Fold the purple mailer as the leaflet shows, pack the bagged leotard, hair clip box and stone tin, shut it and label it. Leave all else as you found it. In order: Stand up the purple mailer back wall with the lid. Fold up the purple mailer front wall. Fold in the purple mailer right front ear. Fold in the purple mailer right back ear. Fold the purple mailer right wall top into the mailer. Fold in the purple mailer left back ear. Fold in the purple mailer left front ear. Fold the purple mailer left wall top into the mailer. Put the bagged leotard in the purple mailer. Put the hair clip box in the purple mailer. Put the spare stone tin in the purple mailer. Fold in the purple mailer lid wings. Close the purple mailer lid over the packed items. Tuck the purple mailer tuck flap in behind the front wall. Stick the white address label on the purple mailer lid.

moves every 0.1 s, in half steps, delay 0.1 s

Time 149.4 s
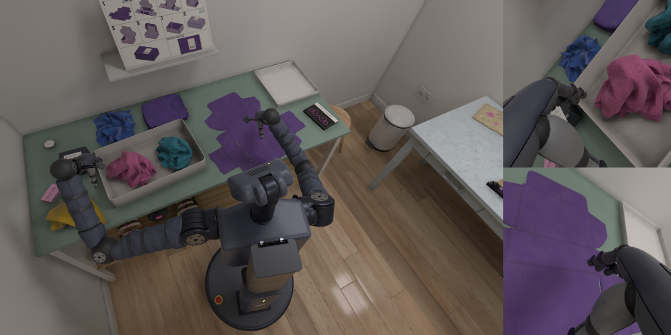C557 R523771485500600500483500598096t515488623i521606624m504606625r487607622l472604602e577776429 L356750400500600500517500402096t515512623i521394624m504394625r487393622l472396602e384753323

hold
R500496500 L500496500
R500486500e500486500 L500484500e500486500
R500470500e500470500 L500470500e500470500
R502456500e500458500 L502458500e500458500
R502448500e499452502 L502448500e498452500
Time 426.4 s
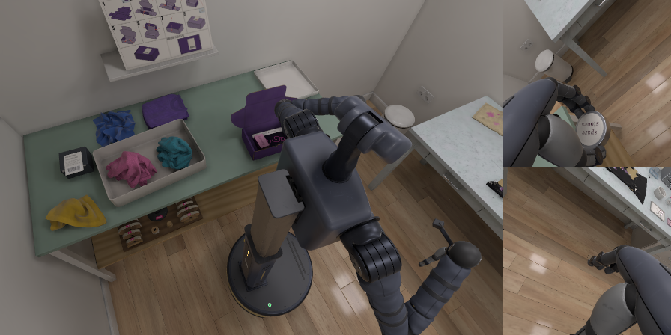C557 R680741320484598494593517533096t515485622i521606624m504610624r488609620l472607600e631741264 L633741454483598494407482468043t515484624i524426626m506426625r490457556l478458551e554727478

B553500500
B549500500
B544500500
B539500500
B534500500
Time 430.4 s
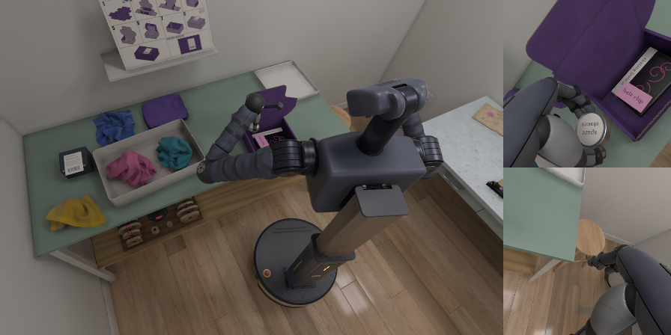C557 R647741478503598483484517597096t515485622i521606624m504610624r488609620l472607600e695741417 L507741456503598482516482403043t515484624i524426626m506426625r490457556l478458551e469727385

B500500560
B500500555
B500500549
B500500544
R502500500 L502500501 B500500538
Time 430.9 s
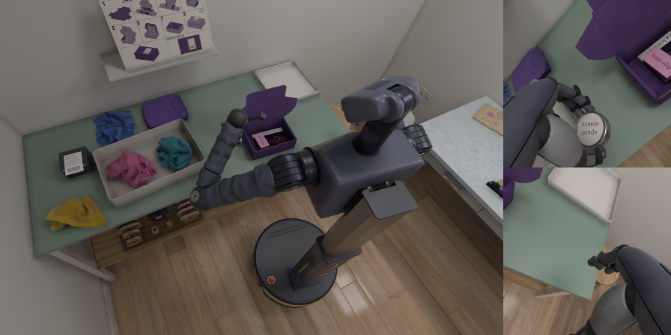C557 R626741486506598484467517593096t515485622i521606624m504610624r488609620l472607600e682741436 L492741439506598483533482407043t515484624i524426626m506426625r490457556l478458551e468727360

B500500532
B500500526
R502500500 B500500520
B500500513
R502500500 L502500501500502500500 B500500507
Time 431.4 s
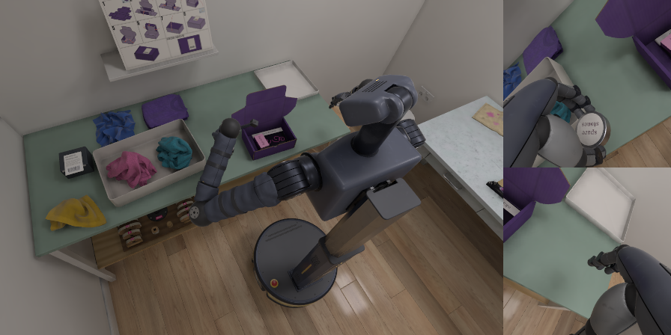C557 R616741488507598484459517590096t515485622i521606624m504610624r488609620l472607600e676741444 L486741430508598484541482411043t515484624i524426626m506426625r490457556l478458551e469727349

hold
hold
L505502505
L531512528502500501500
L559524552505500503500
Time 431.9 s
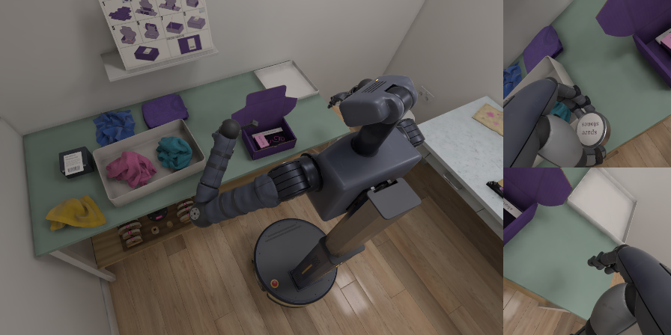C557 R615741488508599485459517589096t515485622i521606624m504610624r488609620l472607600e675741444 L488742432507599484541483410043t515484624i524426626m506426625r490457556l478458551e470729351

L575528565505502503500
L575530567505502503500
L575530565507500503500
L574528563507500503500
L574528563506502501500
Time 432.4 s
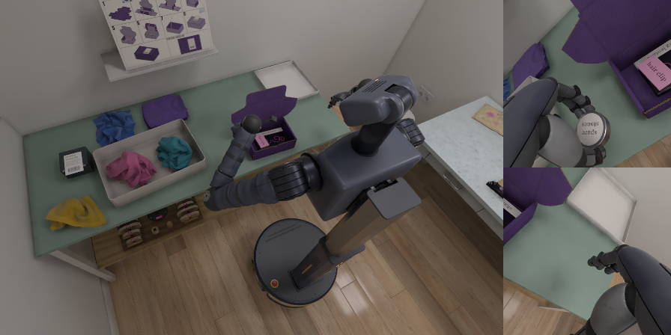C557 R615741488508599485459517589096t515485622i521606624m504610624r488609620l472607600e675741444 L508750450504599489540488409043t515484624i524426626m506426625r490457556l478458551e480739372

L572530563506502501500
L572530563507500503500
L574530563507500503500
L574528563507502503500
L574530563507502503500
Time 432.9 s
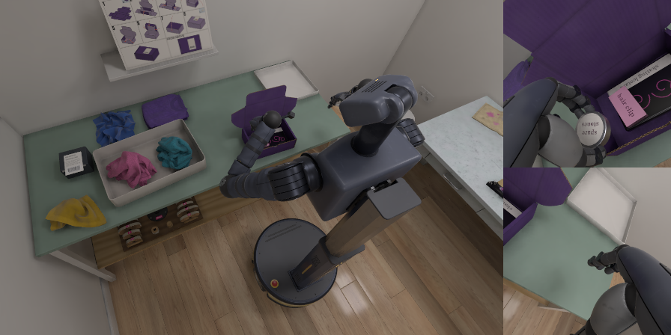C557 R615741488508599485459517589096t515485622i521606624m504610624r488609620l472607600e675741444 L528759467502600494539493408043t515484624i524426626m506426625r490457556l478458551e495744388

L573530565507500503500
L572530563507500503500
L574528563507502503500e554496547
L570526560506502501500
L542516537
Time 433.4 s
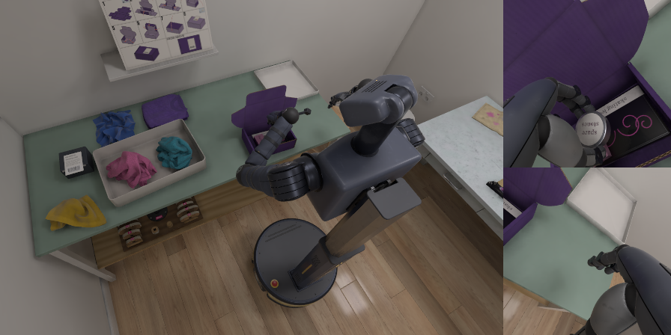C557 R615741488507599485459517589096t515485622i521606624m504610624r488609620l472607600e675741444 L550767486500600499538499408043t515484624i524426626m506426625r490457556l478458551e511744401

L513506511502500500500
hold
hold
hold
hold
